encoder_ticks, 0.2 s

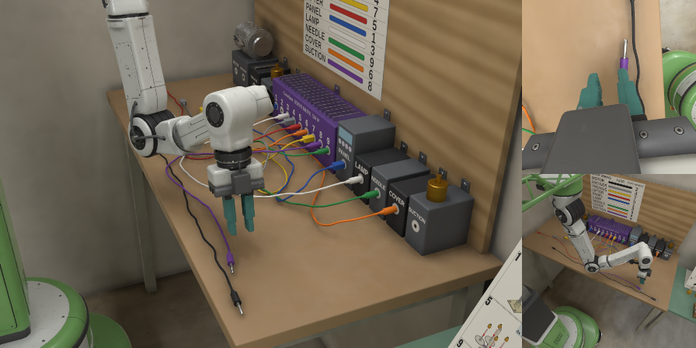R joints 93 10 -30 114 0 -113 28, 427 -430 923, 0 -19 -98, -100 3 0, 24. Torso joints 552. Base. Camera 121 -1336 1553, 32 82 -48, 93 -37 -2
3108,2161,1710,3343,2046,767,2371,24,552,0,0,2048

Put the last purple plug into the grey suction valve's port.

3118,2145,1730,3341,2026,777,2412,24,552,0,0,2048
